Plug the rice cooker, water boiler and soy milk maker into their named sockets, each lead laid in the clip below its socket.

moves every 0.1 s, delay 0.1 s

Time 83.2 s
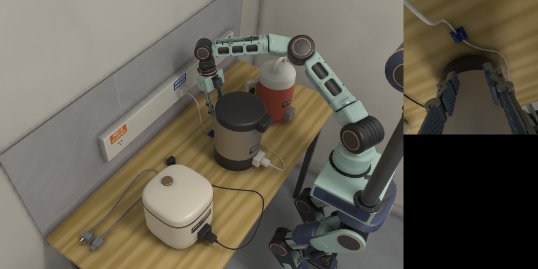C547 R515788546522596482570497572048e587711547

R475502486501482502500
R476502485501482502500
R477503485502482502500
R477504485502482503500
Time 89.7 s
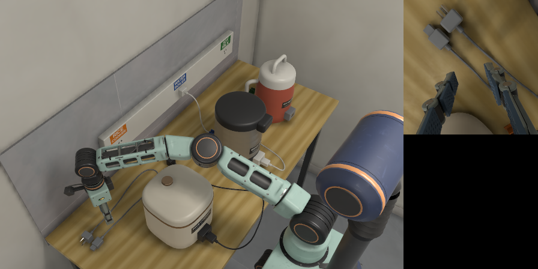C547 R418802434503600502451500587047e503726441

R494496496497495505500
R490495494495493508500
R488496493494491509500
R487499492493490510500
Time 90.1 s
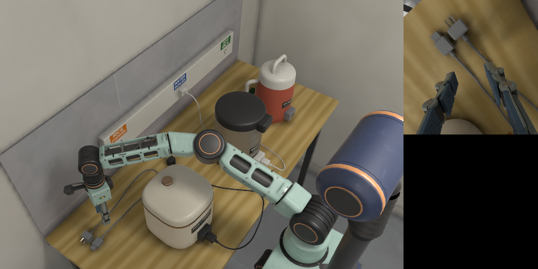C547 R415800432495600497444500583047e505725444

R487502492492489511500
R487505492491489511500
R487507492490489510500
R487510492490489509500
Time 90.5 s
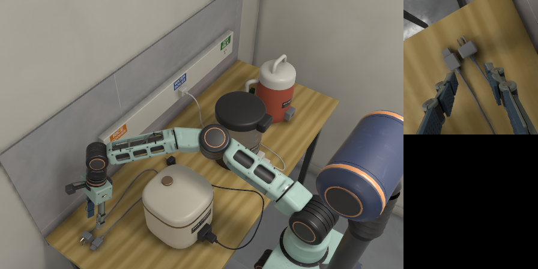C547 R409801428481597483431500573047e509727451

R487509492490490509500
R489508492491491509500
R490507494492491508500
R493505496494494505500
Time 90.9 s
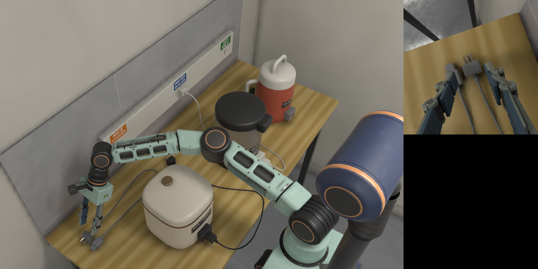C547 R404805424473590466421500562047e510736455

R495504496495496503500
hold
hold
hold
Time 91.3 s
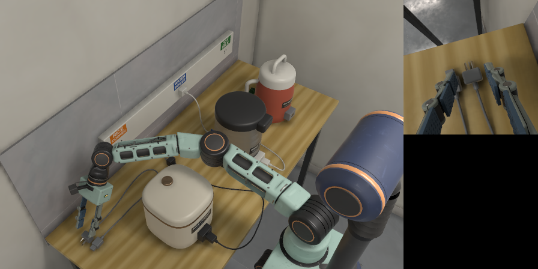C547 R402806423472587459418500557047e510741456

hold
R499504503500497500500
R499509504500494500500
R499515504500495500500
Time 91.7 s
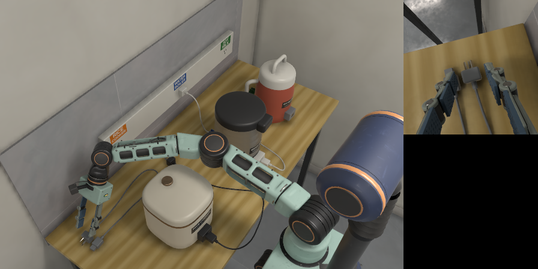C547 R402807424473587458416500555047e509741455

R499517502500497500500e498515497
R497514502
R495512503
R497511502
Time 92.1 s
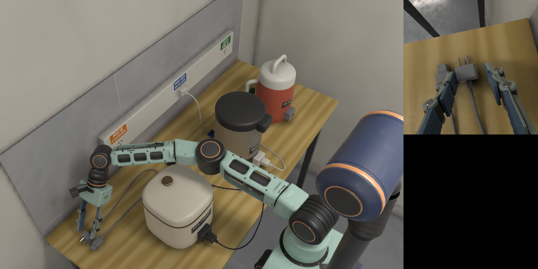C547 R401814425474587457414500551047e507747453

R499511501
R499506501
hold
hold
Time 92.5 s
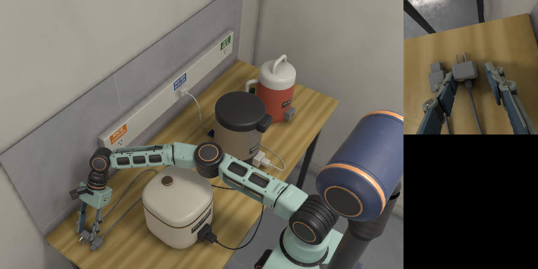C547 R400817426474587457414500552047e506749451

R500500500500500500460
R500500500500500500460
R500500500500500500460
R500500500500500501460
hold
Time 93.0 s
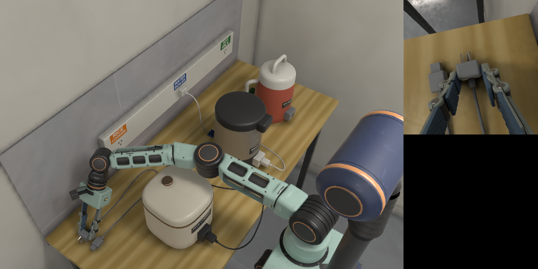C547 R400817426474587457414500552034e506749451

R500500500500500500500
hold
hold
R501499500
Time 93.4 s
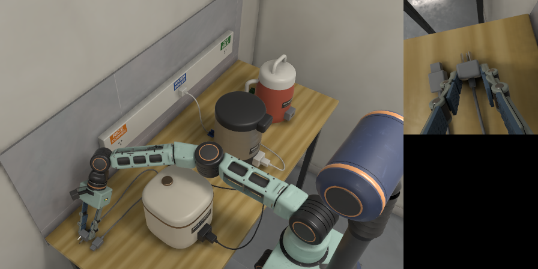C547 R400817425474587457414500552033e506749452

R502493500
R504485501
R506479501
R507478501
